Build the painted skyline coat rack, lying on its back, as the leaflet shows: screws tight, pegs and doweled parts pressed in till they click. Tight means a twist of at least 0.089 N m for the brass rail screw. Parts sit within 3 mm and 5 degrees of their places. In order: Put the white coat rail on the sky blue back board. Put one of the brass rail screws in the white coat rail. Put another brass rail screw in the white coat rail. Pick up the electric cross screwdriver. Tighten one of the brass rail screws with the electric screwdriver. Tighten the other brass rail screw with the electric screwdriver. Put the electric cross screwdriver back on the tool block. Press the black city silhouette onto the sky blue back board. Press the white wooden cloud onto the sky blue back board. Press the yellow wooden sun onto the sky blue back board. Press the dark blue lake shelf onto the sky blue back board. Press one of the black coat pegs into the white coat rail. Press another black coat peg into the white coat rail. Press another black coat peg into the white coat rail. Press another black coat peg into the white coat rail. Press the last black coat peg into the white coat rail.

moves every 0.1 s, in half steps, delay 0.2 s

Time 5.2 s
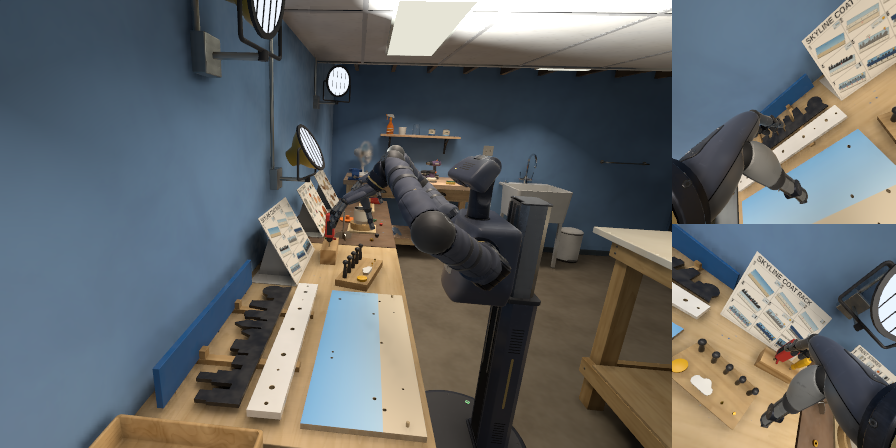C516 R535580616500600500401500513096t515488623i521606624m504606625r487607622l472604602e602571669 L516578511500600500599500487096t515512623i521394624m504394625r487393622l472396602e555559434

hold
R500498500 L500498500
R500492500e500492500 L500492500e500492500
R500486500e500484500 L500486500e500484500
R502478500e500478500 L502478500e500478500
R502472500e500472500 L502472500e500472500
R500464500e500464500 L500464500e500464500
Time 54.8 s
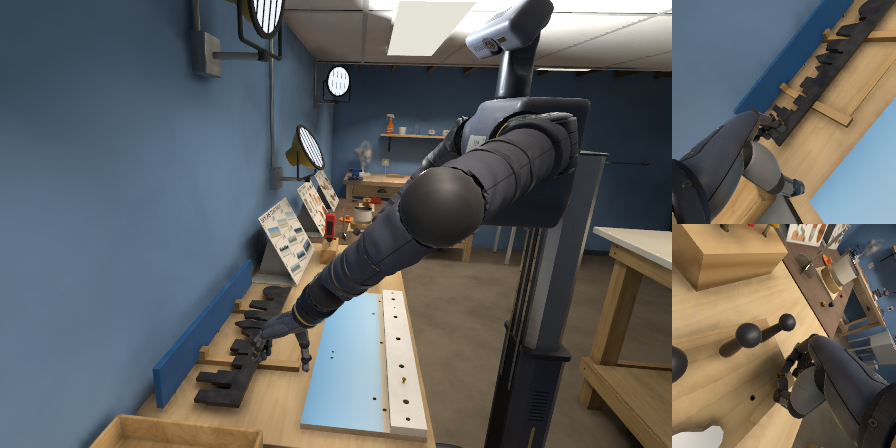C516 R550650621518598496483507598000t517535607i519555609m506543574r490540566l479539560e598539597 L478627413500600500591500459084t515503624i521404625m504404625r487403622l472403606e533527351

R500502500t500501498i500498498m500501498r500501498l500500498
Rt501503498i501497498m500500497r500500497l500500497
Rm500500497
Ri500497499m500500497r500500497l501501498
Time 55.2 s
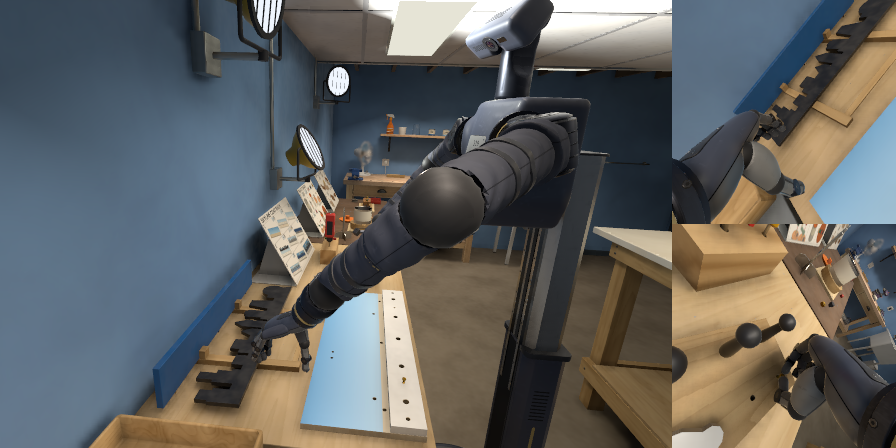C516 R549650621518598496483507598000t517535606i519554608m506544572r490540564l479539558e598539597 L478627413500600500591500459084t515503624i521404625m504404625r487403622l472403606e533527351

hold
hold
hold
R500486500
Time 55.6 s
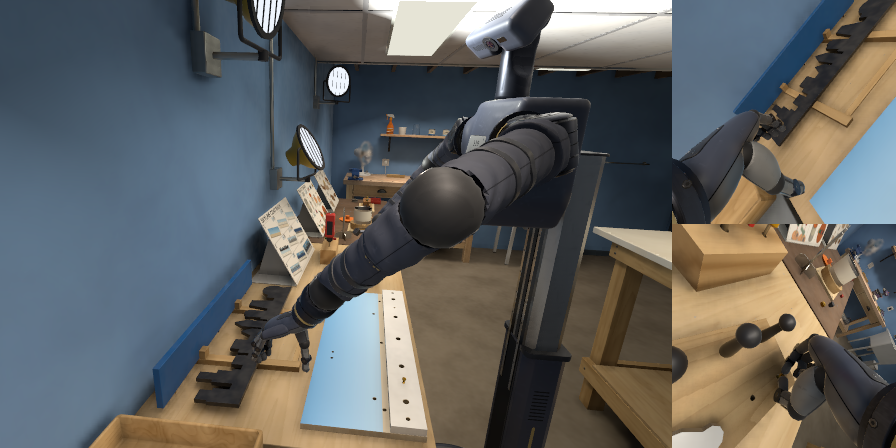C516 R549650621518598496483507598000t518535606i519554608m506544569r491540561l479540556e598539597 L478627413500600500591500459084t515503624i521404625m504404625r487403622l472403606e533527351

R500472500t500503499m500500499r499501499l500500499
R502464502
R502464496
R502468474500494498500
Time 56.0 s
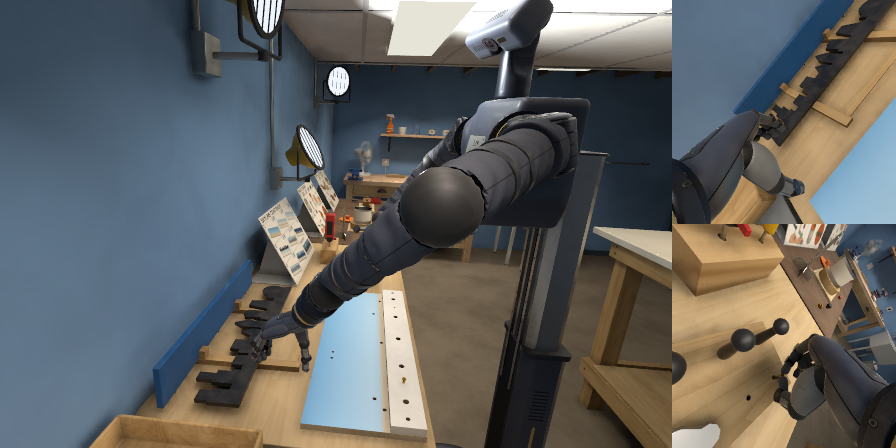C516 R550645621518598496483507598000t517535607i519553608m506544568r490541561l479540555e599535599 L478627413500600500591500459084t515503624i521404625m504404625r487403622l472403606e533527351

R504476448500488498500
R506482416500480500500
R509484392502474500500
R510488376500470500500
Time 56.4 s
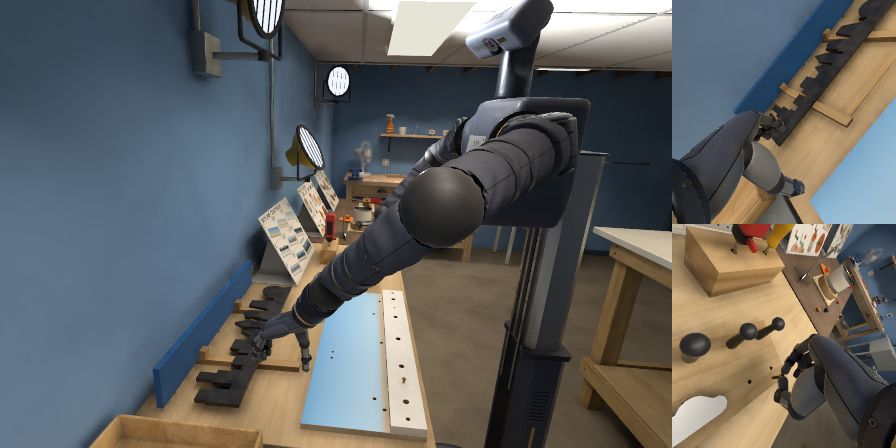C516 R550639610519598498474507596000t517535607i519553608m506544568r490541561l479540555e600530600 L478627413500600500591500459084t515503624i521404625m504404625r487403622l472403606e533527351

R509490370498466500500
R505492370498462500500
R505494370500460500500
R505494370500460500500e489550483
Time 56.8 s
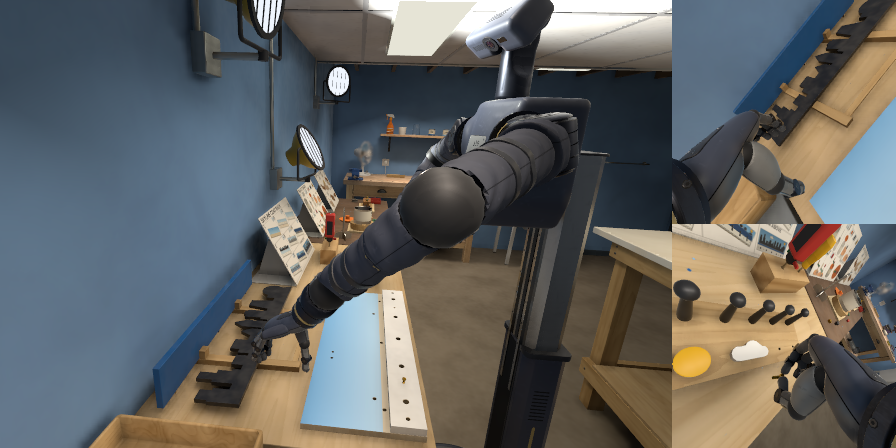C516 R552636583518598503451507587000t517535607i519553608m506544568r490541561l479540555e601533599 L478627413500600500591500459084t515503624i521404625m504404625r487403622l472403606e533527351

R505494370498460498500
R503496370498458498500
R505500368498458500500
R503504370498458500500
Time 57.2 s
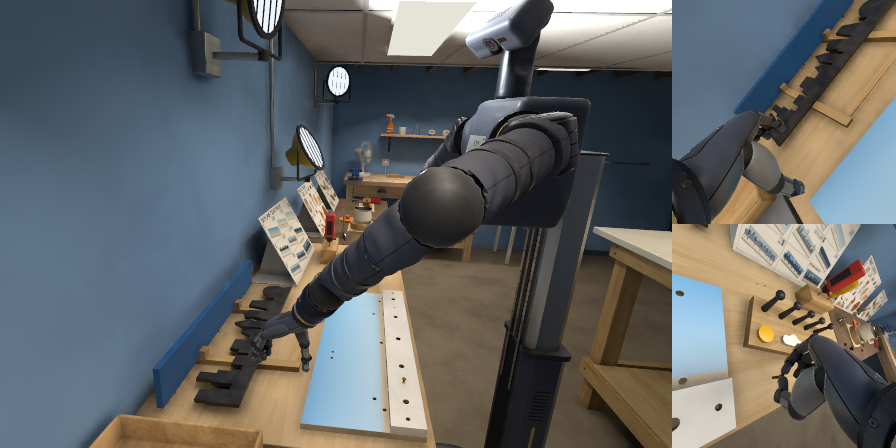C516 R553635558518598508430507571000t517535607i519553608m506544568r490541561l479540555e599542596 L478627413500600500591500459084t515503624i521404625m504404625r487403622l472403606e533527351

R503506372500460500500e477578450
R502510384500466500500e474572446
R501512400500472500500e480564446
R503512428500482500500e487546459
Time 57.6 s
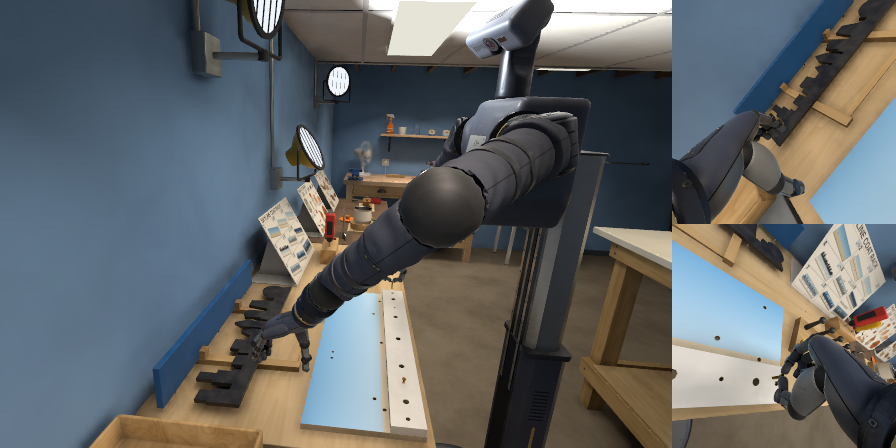C516 R554636530514598512411507546000t517535607i519553608m506544568r490541561l479540555e596559587 L478627413500600500591500459084t515503624i521404625m504404625r487403622l472403606e533527351

R503508456500490502500
R501504480
R501504492498498500500
R500502498
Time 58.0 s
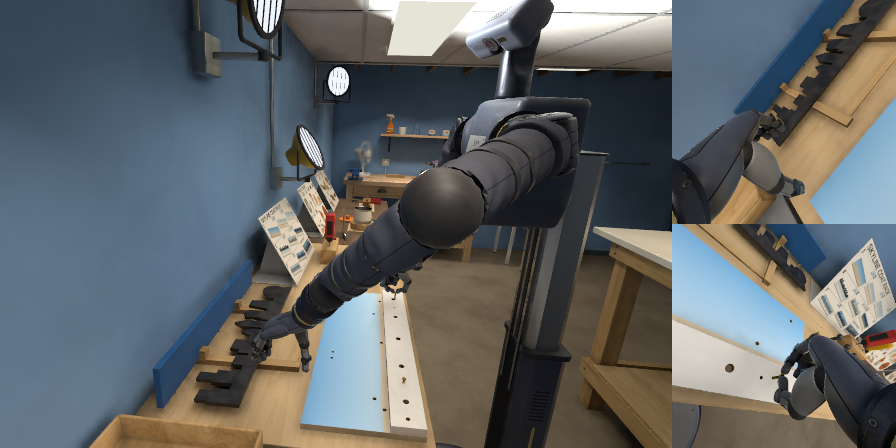C516 R554638516512598515406506535000t517535607i519553608m506544568r490541561l479540555e593570577 L478627413500600500591500459084t515503624i521404625m504404625r487403622l472403606e533527351

hold
hold
hold
hold
R500514494
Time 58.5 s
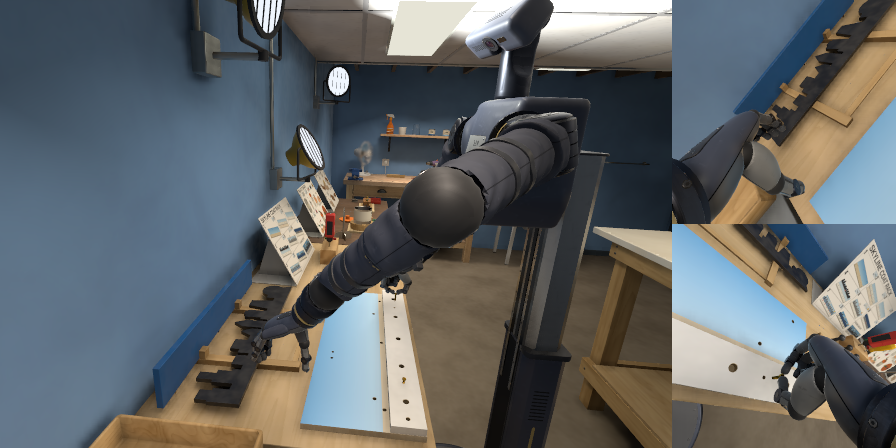C516 R554638516512598514406507534000t517535607i519553608m506544568r490541561l479540555e593570577 L478627413500600500591500459084t515503624i521404625m504404625r487403622l472403606e533527351

R501528488
R501526492
R500516498
R500510502
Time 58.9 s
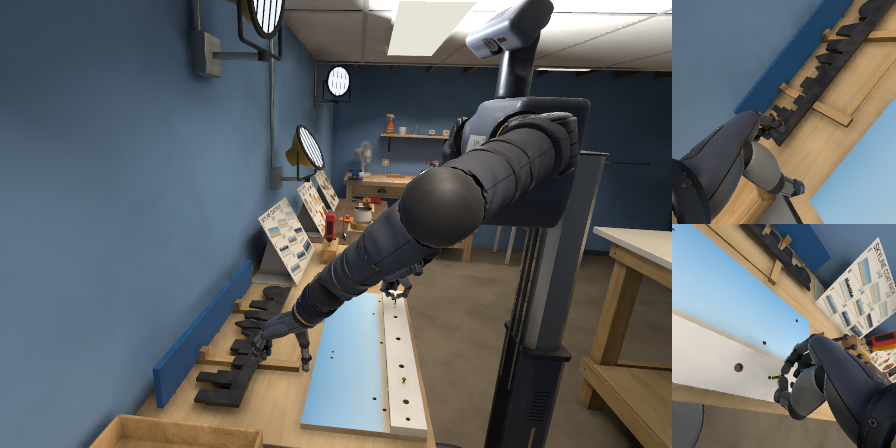C516 R554642514512598514406507534000t517535607i519553608m506544568r490541561l479540555e593572575 L478627413500600500591500459084t515503624i521404625m504404625r487403622l472403606e533527351

R500506504
R500506504
R500506502
R500504500
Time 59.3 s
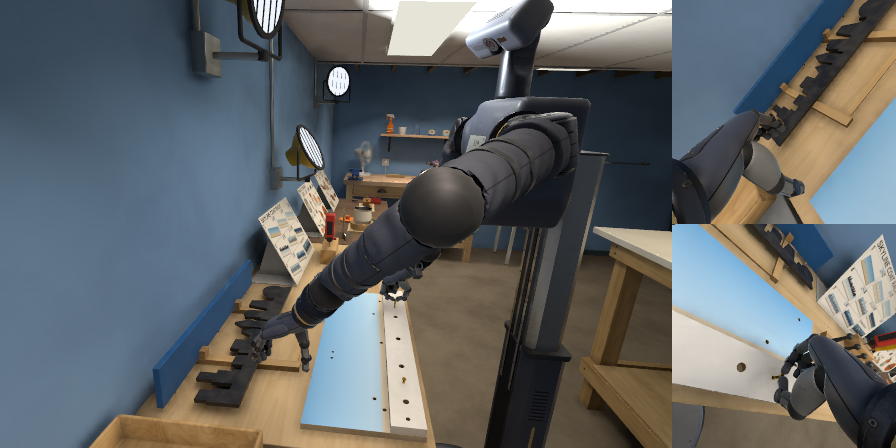C516 R554644515512598514406507534000t517535607i519553608m506544568r490541561l479540555e593572575 L478627413500600500591500459084t515503624i521404625m504404625r487403622l472403606e533527351

hold
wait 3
R500506500498500500500
R500512500496500498500
R500514502496500498500
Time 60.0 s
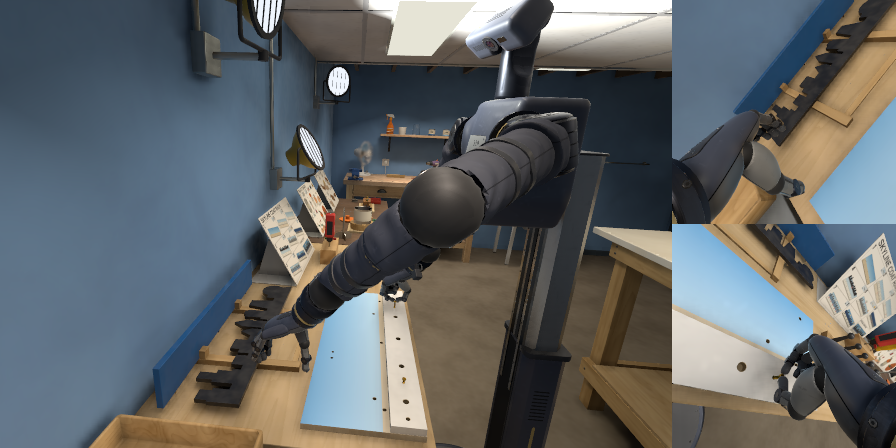C516 R554645515512598513406507534000t517535607i519553608m506544568r490541561l479540555e593572575 L478627413500600500591500459084t515503624i521404625m504404625r487403622l472403606e533527351

R500512502496500498500t501502499i500499499
Rt500501500i500499500
Rt500499500i500501500
R500500498t500498500i500502500
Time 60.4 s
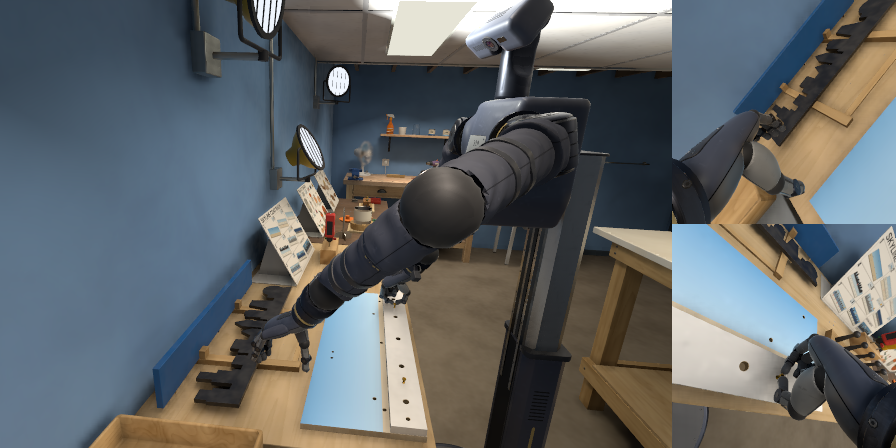C516 R554647515514598511406509534000t517535607i519553608m506544568r490541561l479540555e593572575 L478627413500600500591500459084t515503624i521404625m504404625r487403622l472403606e533527351

Rt500496500i500504500
Rt500493500i499510500m500500501r500500501l500500501
Rt500495500m500500502r500500502l500500502
Rt500498500m500500505l500499503
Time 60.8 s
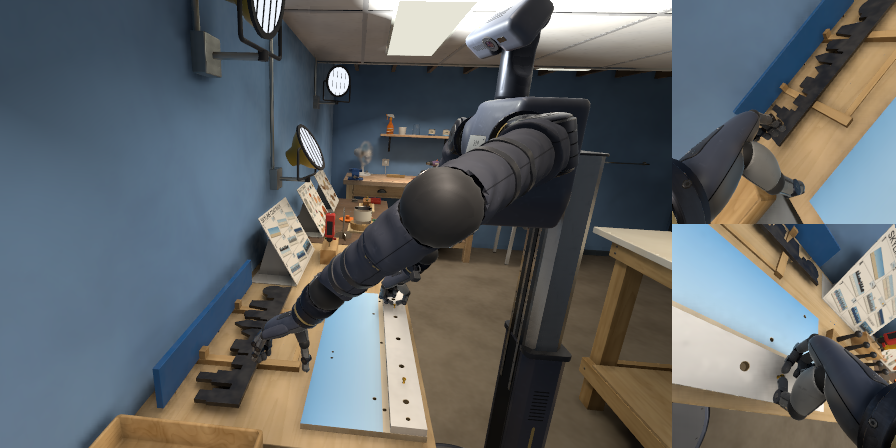C516 R554648515514598511406510534003t518532607i519556608m506544568r490541561l479540555e593572575 L478627413500600500591500459084t515503624i521404625m504404625r487403622l472403606e533527351

R500496500t500501500r500500502
R500482500m500500503r500500502l501499502
R500470500m500500502r500500502
R500466500r500500502
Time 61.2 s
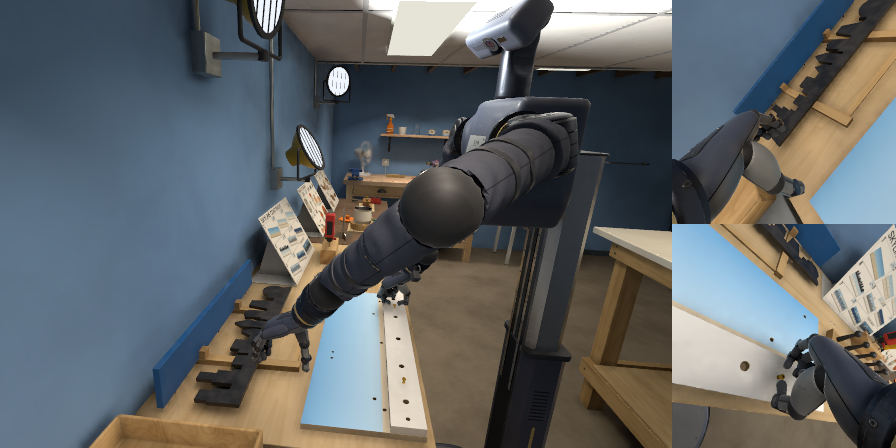C516 R554647515514598511406510534010t518529607i518564608m506544573r490541563l478539558e593571575 L478627413500600500591500459084t515503624i521404625m504404625r487403622l472403606e533527351

R500472502l500500501e493490510
R500484502r500499501
R500494500
hold
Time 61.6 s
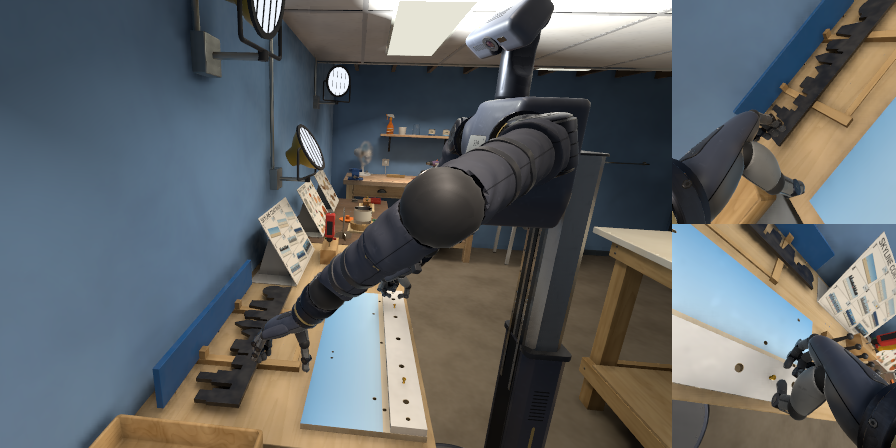C516 R554640515514598511406510534009t518529606i518564608m506543574r490541565l479539559e593570577 L478627413500600500591500459084t515503624i521404625m504404625r487403622l472403606e533527351

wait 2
Rt500499501i499502502m500500501
Rt501493509i499510511m499501512r500499505l501500501
Rt501479517i500525517m498512533r499502527l502497513
Rt500469516i502534513m497541547r498528551l499509538
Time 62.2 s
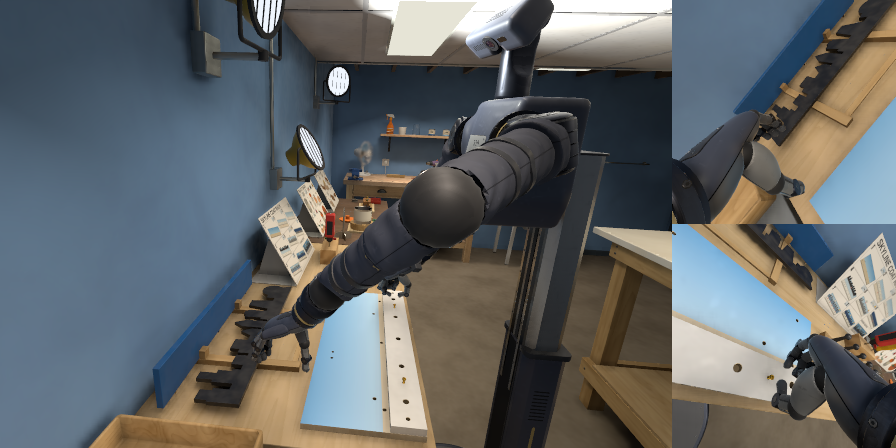C516 R554640515514598511406510534010t518529607i517565610m506543575r490540566l479539560e593570577 L478627413500600500591500459084t515503624i521404625m504404625r487403622l472403606e533527351

Rt498469508i504527505m498555538r495554550l493540547
R500498500t498479501m500545517r498563528l491562530
Rt498489499i502506499m501525502r500536507l494552507
Rt498495499i501503499m500513499r501518498l498530493
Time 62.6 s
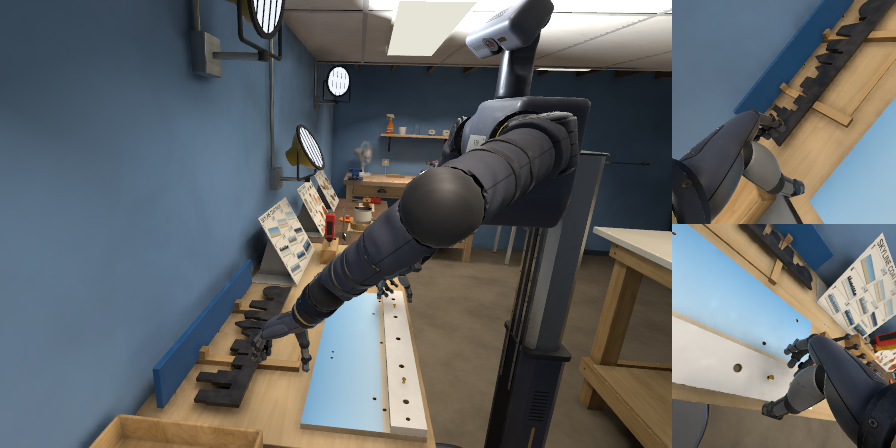C516 R554640515514598511406510534090t517493624i520603625m504594626r486587624l473573610e593570577 L478627413500600500591500459084t515503624i521404625m504404625r487403622l472403606e533527351

Rr501508498l500512494
Rm500504500
R491496507t500508501i500493500m500489500r500493499l501492504
R478490523498500502500t500513501i500490500r500488500l501489505
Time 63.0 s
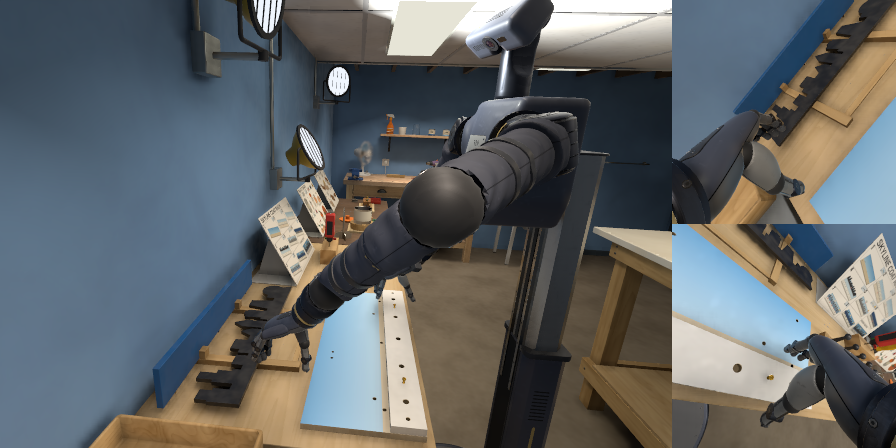C516 R554640515514598511406510534096t515488623i521602625m504606625r488606622l472602604e593570577 L478627413500600500591500459084t515503624i521404625m504404625r487403622l472403606e533527351

R459482543t500515501i500490500m500488500r500488500l500489505
R441474566498498502500t500512500i500490500m500489500r500489500l500496502
R426466579498498504500t500504500i500499500m500497500r500493500l500498501
R422462589498498504500t500504500i500498500m500498500r500498500l500498500
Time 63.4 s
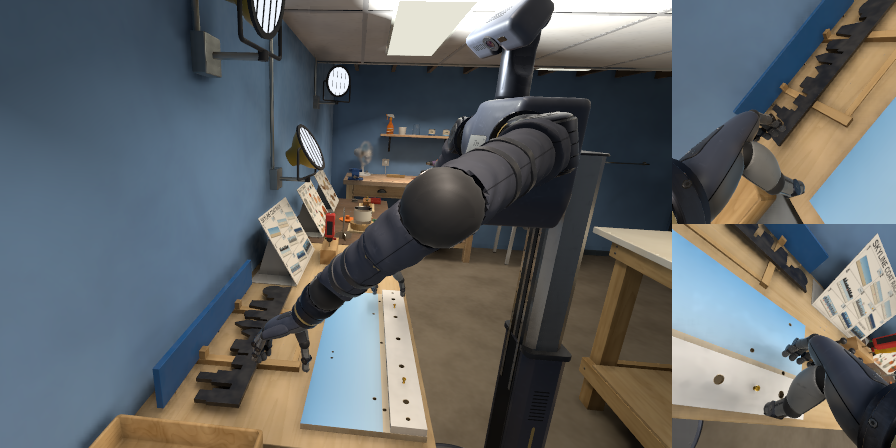C516 R545636524513599510406509533073t515504624i521591626m504592625r488592622l472590609e591563583 L478627413500600500591500459084t515503624i521404625m504404625r487403622l472403606e533527351

R421462593498496504500t500503500i500501500m500499500r500498500e491420549
R421460595498496504500t500506500i500498500
R423458597496498504500t500501500i500501500m500499500
R427458599496496504500t500504500i500498500m500499500
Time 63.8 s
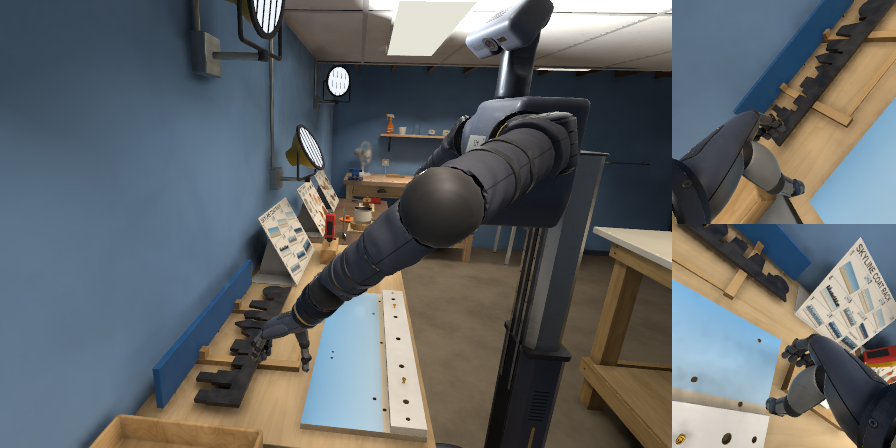C516 R528628543510599508405507531066t515508624i521589626m504589625r488588622l473585610e589546594 L478627413500600500591500459084t515503624i521404625m504404625r487403622l472403606e533527351

R429458601498496504500t500498500i500497500m500498500
R431458602498496504500
R433456602498496504500
R435454604498496504500
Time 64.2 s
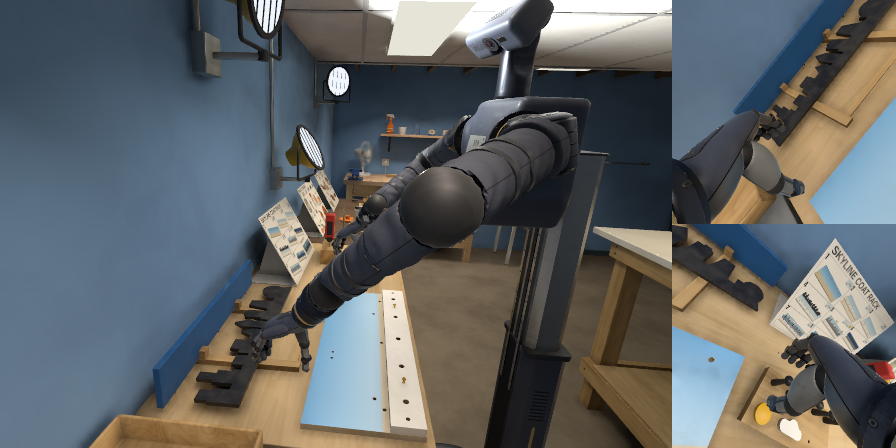C516 R512619565508600506404506528063t515509624i521587626m504587625r488587622l473585610e591533599 L478627413500600500591500459084t515503624i521404625m504404625r487403622l472403606e533527351

R439452604498496504500
R443450604498494504500
R449448607498494504500
R456446609498496506500
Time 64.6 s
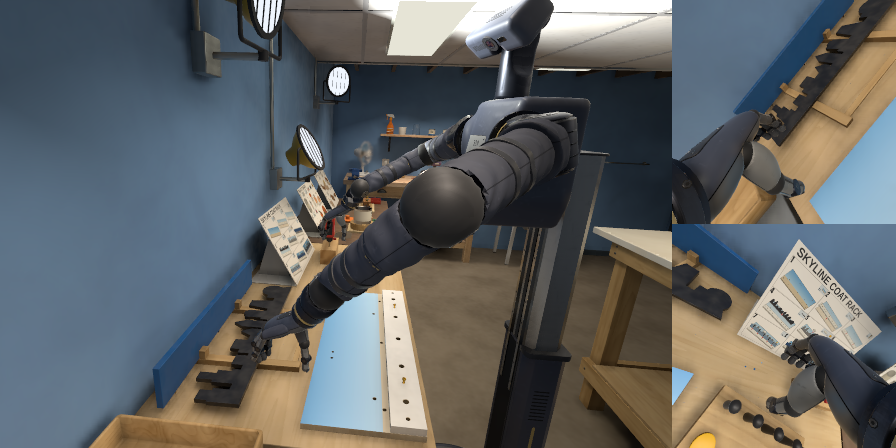C516 R498609588505600504403504524064t515508624i521586626m504587625r488587622l473585610e591527600 L478627413500600500591500459084t515503624i521404625m504404625r487403622l472403606e533527351

R470446612498496506500
R490448616498496504500
R508460611498498504500
R525478604498498504500
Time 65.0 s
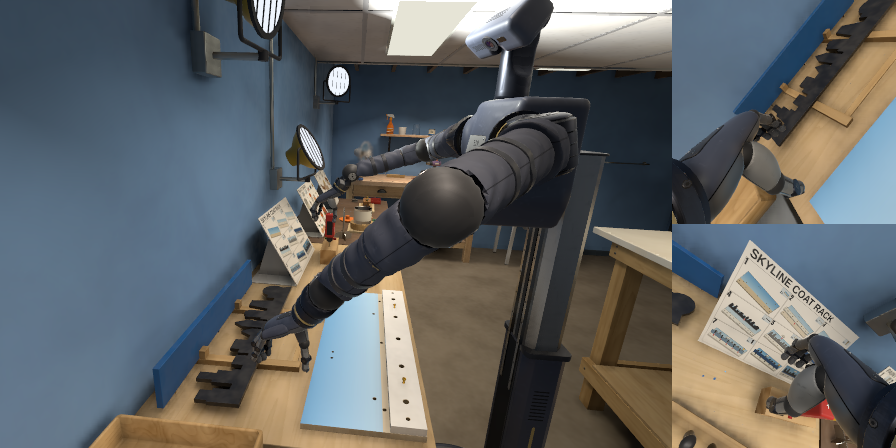C516 R491597612502600502402502521064t515508624i521586626m504587625r488587622l473585610e590524601 L478627413500600500591500459084t515503624i521404625m504404625r487403622l472403606e533527351

R528496582
R522504556500500502500
R512506531
R505502512500500500500
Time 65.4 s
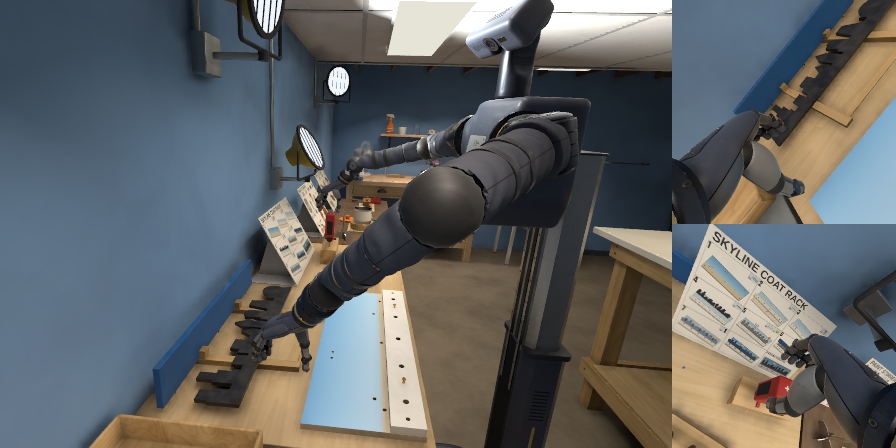C516 R496595631500600500402500520064t515508624i521586626m504587625r488587622l473585610e591523601 L478627413500600500591500459084t515503624i521404625m504404625r487403622l472403606e533527351

hold
hold
R500500500
hold
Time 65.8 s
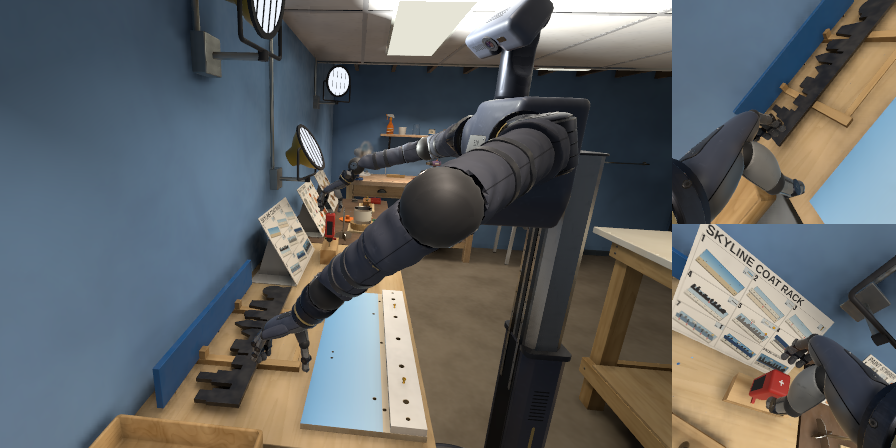C516 R497595632500600500402500520064t515508624i521586626m504587625r488587622l473585610e591523601 L478627413500600500591500459084t515503624i521404625m504404625r487403622l472403606e533527351

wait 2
R500502502500494500500
R500506504500488500500t500504500i500497500m500496500r500496500l499502499
R500514506500484500500i500496500m500495500r500495500l499501499
R499522508500482500500l499501499
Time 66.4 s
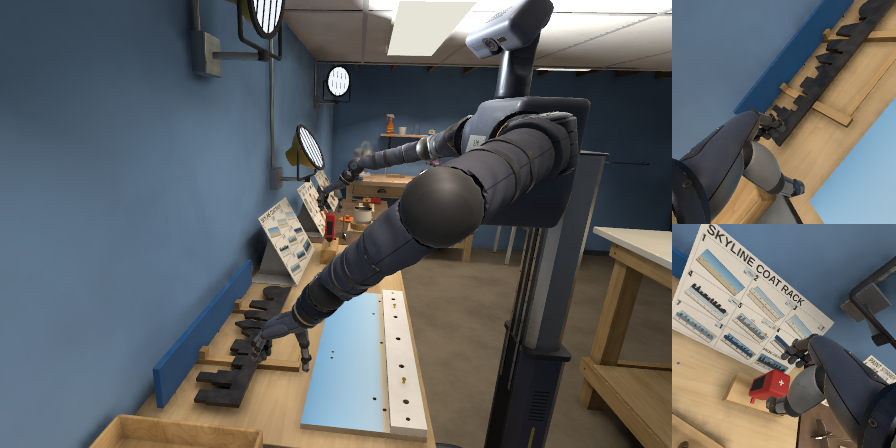C516 R497595633500600500402500517063t515508624i521586626m504587625r488587622l473585610e590524601 L478627413500600500591500459084t515503624i521404625m504404625r487403622l472403606e533527351

R500542506500488500500t500508500i500497500l499501498e478522493
R500562502t500501500i501500500l499505498e477528490
R500568500i501500500l500501499e477534488
R502564500l500500499
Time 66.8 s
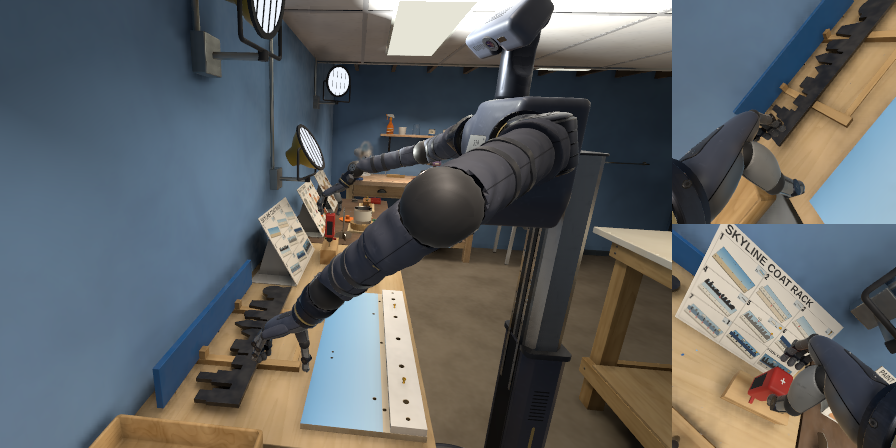C516 R496603634500600500400500507053t515514624i521582626m504582625r488582622l473583611e586530599 L478627413500600500591500459084t515503624i521404625m504404625r487403622l472403606e533527351

R502550500
R500534500t500499500
R500518500
hold
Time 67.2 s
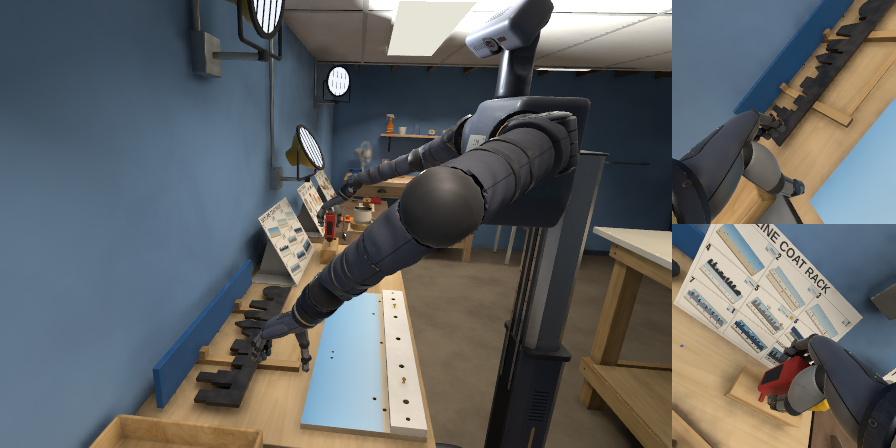C516 R496615634500600500400500507054t515512624i522582626m504582625r488582622l473584609e582536596 L478627413500600500591500459084t515503624i521404625m504404625r487403622l472403606e533527351

hold
Rt500504500i499496500m500496500r500496500l500495500
Rt500505500i499495500m500495500r500495500l500494500
Ri500495500m500495500r500495500l500494500
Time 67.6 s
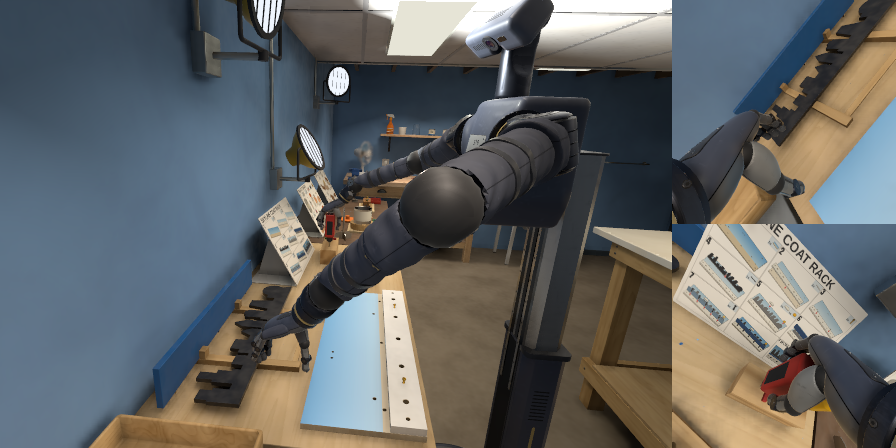C516 R496617634500600500400500508054t515512624i521581626m504581625r488581622l472583609e582537596 L478627413500600500591500459084t515503624i521404625m504404625r487403622l472403606e533527351

Rt500504500i500495500m500495500r500495500l500494500
Rt500504500i500494500m500495500r500495500l500494500
Rt500504500i500494500m500495500r500495500l500494500
Rt500504500i500494500m500495500r500495500l500494500
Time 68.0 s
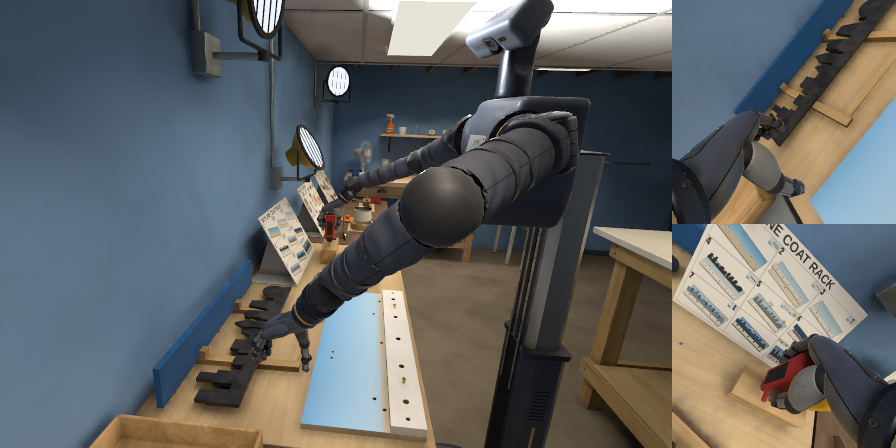C516 R496617634500600500400500508043t515517624i521576626m504575625r488576622l472576609e582537596 L478627413500600500591500459084t515503624i521404625m504404625r487403622l472403606e533527351

Rt500501500i500498500m500499500r500493500
Rt501514497i500493498m500497498r500498500
Rt502528493i500487497m500494498r500497499
Rt503536488i499483495m500492497r500495499
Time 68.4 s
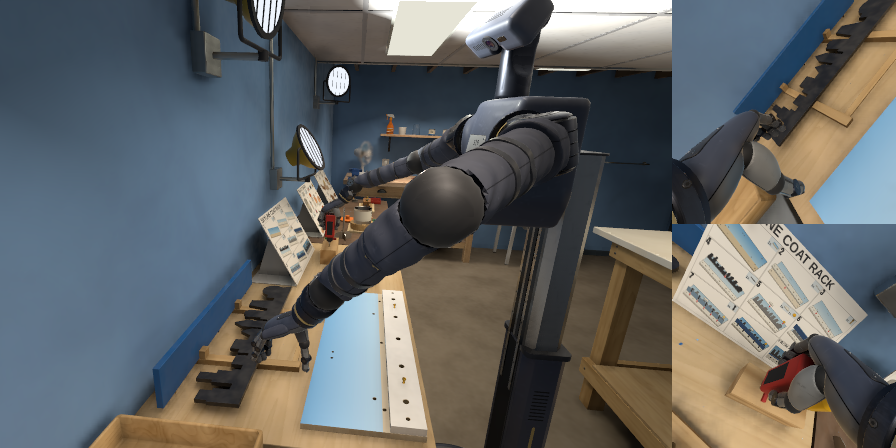C516 R496617634500600500400500508039t516518625i521571626m504572625r488571622l472569609e582537596 L478627413500600500591500459084t515503624i521404625m504404625r487403622l472403606e533527351

Rt502534489i499482495
Rt502534489i499480494m500490497r500495499l500498500
Ri500479494r501494498
Rt501534489
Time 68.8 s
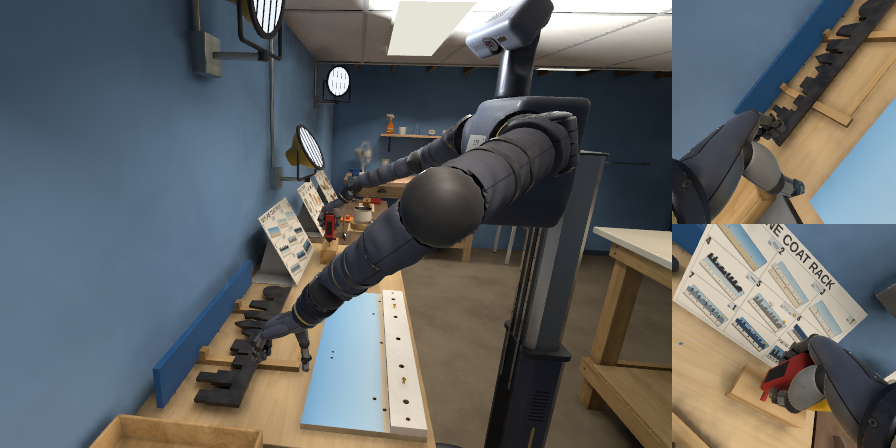C516 R496617634500600500400500508036t516521624i520572626m504572625r487571622l472568609e582537596 L478627413500600500591500459084t515503624i521404625m504404625r487403622l472403606e533527351

R502496500
R500480500
R500460500r500496499
R500436500
R502420498
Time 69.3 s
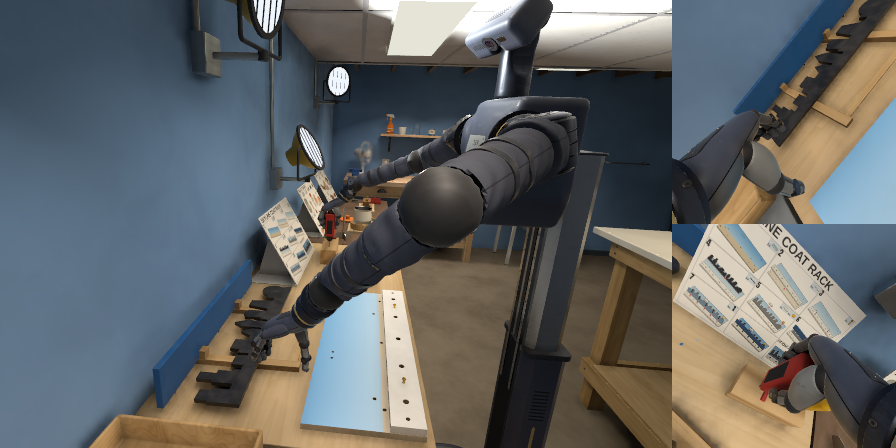C516 R496613634500600500400500508036t516520624i521571626m503571625r488571622l472567609e584534597 L477627413500600500591500459084t515503624i521404625m504404625r487403622l472403606e533527351

R502416498
R500422498
R500440500
R500460500t500534488
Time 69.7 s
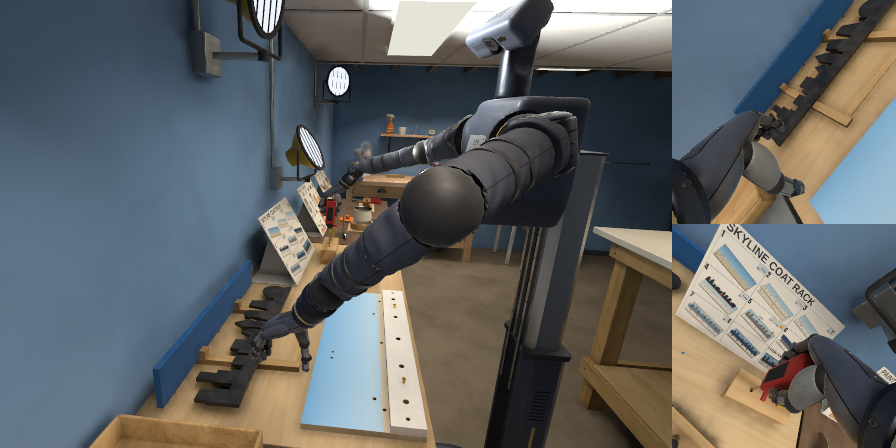C516 R497596634500600500400500508036t516520624i521571626m503571625r487571622l472567609e589526600 L478627413500600500591500459084t515503624i521404625m504404625r487403622l472403606e533527351

R500480500
R500490500
hold
hold
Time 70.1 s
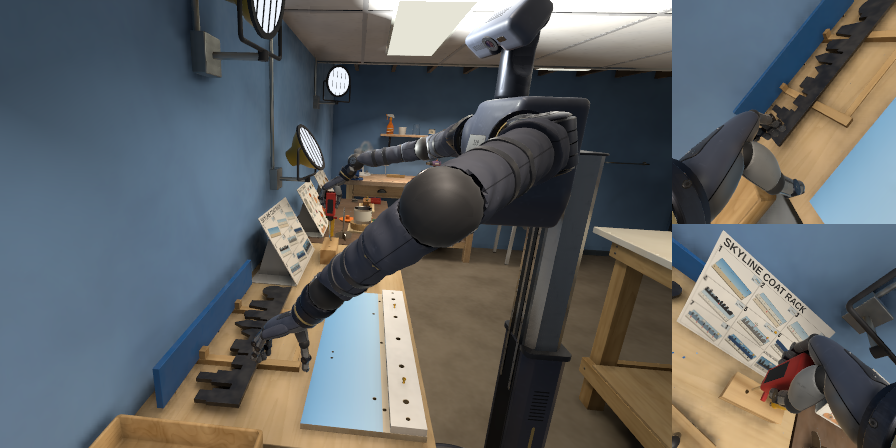C516 R496591634500600500400500508036t516521624i521572626m503572625r487571622l472567609e590524601 L478627413500600500591500459084t515503624i521404625m504404625r487403622l472403606e533527351

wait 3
R502496498
hold
Rt499534488m501490497r501495499
hold
hold
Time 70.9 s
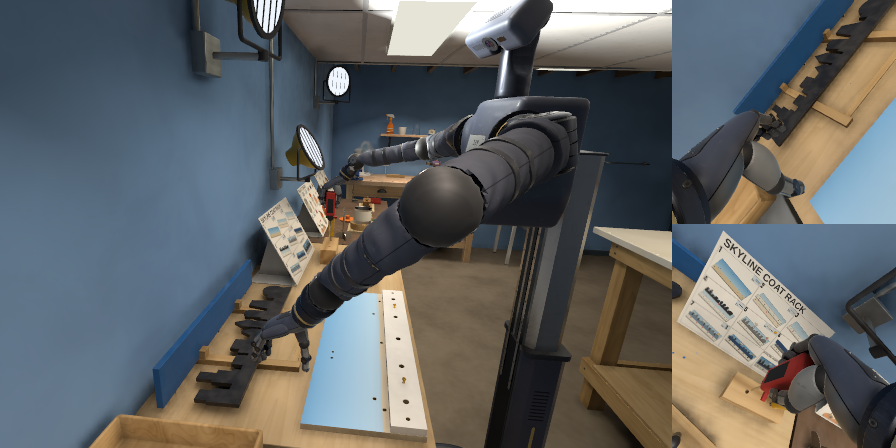C516 R497591634500600500400500508036t516521624i521572626m503572625r487571622l472567609e590523601 L478627413500600500591500459084t515503624i521404625m504404625r487403622l472403606e533527351

R502494476500494500500
R501492452500486500500
R495484423500472500500
R486476405500460500500
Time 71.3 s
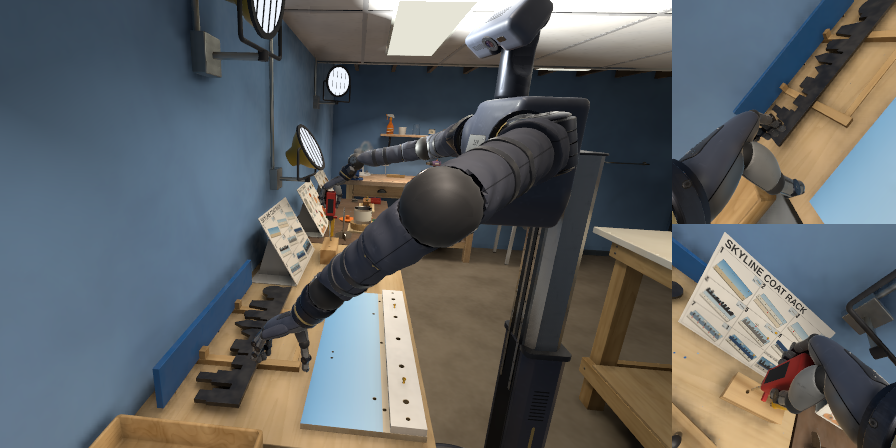C516 R497591632500600500400500506036t514521624i521571626m504572625r488572622l472567609e591523601 L478627413500600500591500459084t515503624i521404625m504404625r487403622l472403606e533527351

R479474398500448498500
R475474400500442496500
R474478406500438498500e462514493
R482482407500438498500
